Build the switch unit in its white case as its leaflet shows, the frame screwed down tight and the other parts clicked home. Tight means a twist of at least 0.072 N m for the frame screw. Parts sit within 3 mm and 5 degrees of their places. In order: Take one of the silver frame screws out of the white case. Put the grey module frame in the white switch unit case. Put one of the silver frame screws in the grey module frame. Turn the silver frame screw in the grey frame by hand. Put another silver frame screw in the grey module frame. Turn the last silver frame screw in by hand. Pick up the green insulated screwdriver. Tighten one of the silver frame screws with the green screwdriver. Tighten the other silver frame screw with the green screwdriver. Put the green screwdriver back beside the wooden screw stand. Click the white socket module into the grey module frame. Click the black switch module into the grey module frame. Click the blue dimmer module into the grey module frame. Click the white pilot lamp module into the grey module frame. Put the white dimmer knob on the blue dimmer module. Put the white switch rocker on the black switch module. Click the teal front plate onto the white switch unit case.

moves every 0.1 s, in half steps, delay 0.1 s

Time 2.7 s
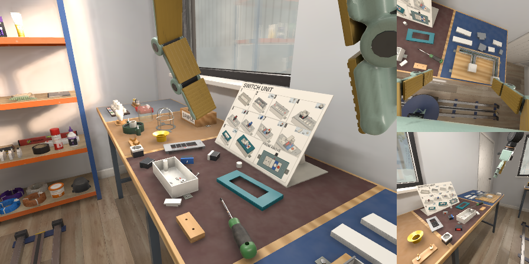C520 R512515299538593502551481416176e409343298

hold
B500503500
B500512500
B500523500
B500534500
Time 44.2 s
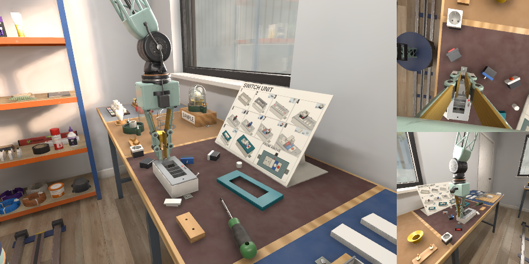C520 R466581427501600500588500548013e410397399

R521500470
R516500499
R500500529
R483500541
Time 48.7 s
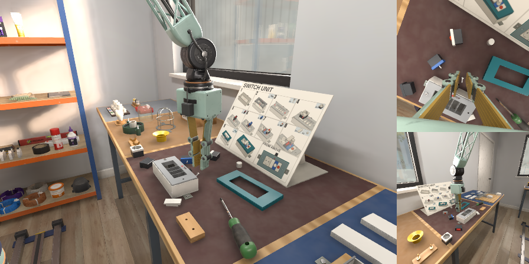C520 R498587420500600500575500434022e430409394

R498528499
R500522500
R500512500
R500504500
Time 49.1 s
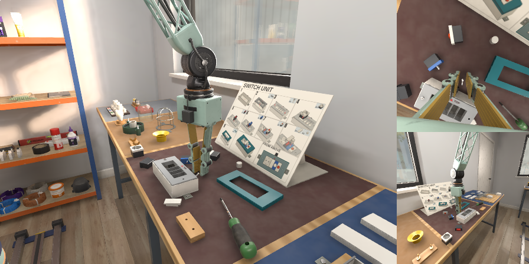C520 R498592420500600500575501434022e433412396

hold
hold
R500500500500500500478
hold
hold
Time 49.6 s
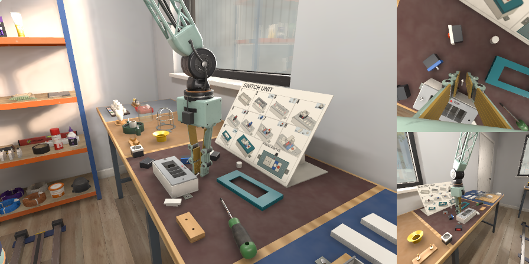C520 R498593420500600500575500434022e433413396

hold
hold
hold
hold
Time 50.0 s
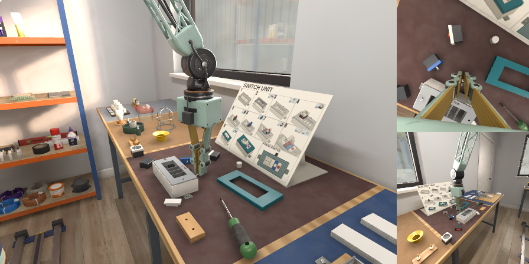C520 R498593420500600500575500434008e433413396

hold
R501492498
R499484497503498499500
R497472492512494499500
R494468489519490498500
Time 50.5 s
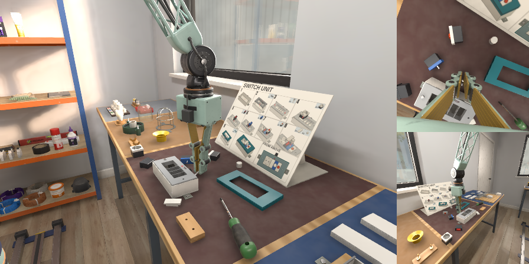C520 R498591419500600502576501435007e432411395

R492466483525490498500
R491470481527488499500
R492474479529488500500
R492476479529488498500
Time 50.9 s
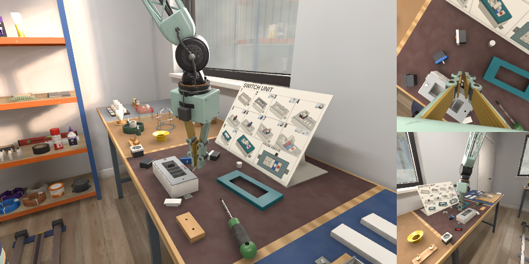C520 R496584416501598519582510443007e428405384

R492480479529486498500
R493480477530486497500
R491482476531486495500
R489482473535486492500
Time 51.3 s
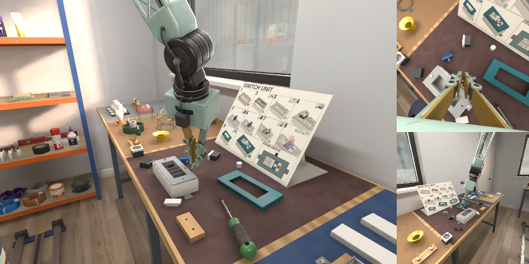C520 R494579411501592539587518455007e428403371

R489482471537486491500
R488484468542484491500
R487486465545482488500
R486486460551482484500
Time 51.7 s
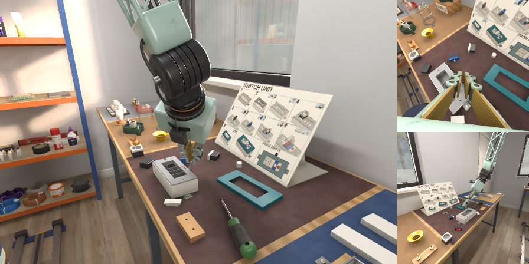C520 R492575405502578563593521470007e432405356

R483490457555482482500
R483496457559484479500
R484502459557486478500
R485508462554488479500
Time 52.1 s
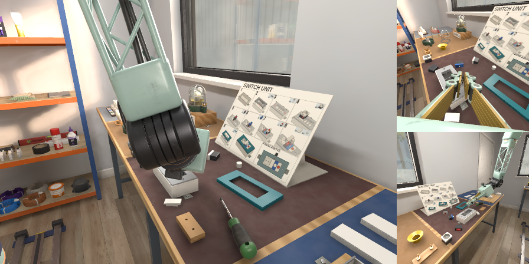C520 R488573396503549587598513489007e444419334

R485514466549490481500
R489516473541494484500
R491514482527496489500
R493508492516496494500
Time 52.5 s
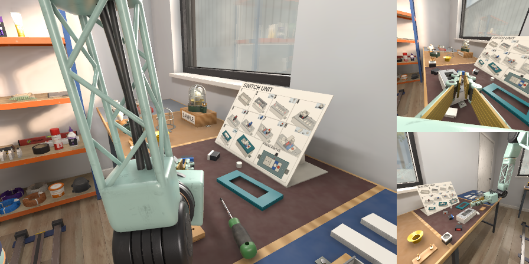C520 R486576389503519598600501497007e458442315

R496504498505498498500
hold
hold
hold
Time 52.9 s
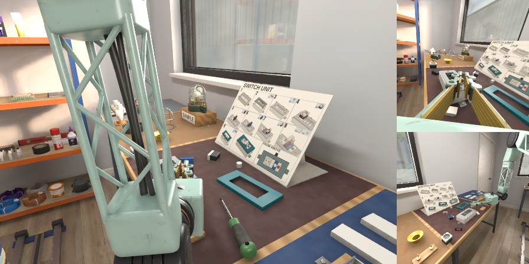C520 R485576388502514599600500498007e462449312

R500502500499500502500
R501504498498502508500
R500506496498502510500
R499510497
